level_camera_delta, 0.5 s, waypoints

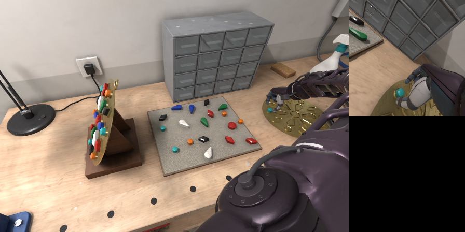R 402 490 527, 0 100 0, -17 0 98, 23, tips 13 14 105, 13 62 105, 5 37 56, -8 34 49, -18 34 44. Base. Head -43 46. Camera 1407, 0 72 69, 100 0 0

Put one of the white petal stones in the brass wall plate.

R371469413492454503499t500501500i500502500m500500506r499500505l500499503 B500500500 E501500
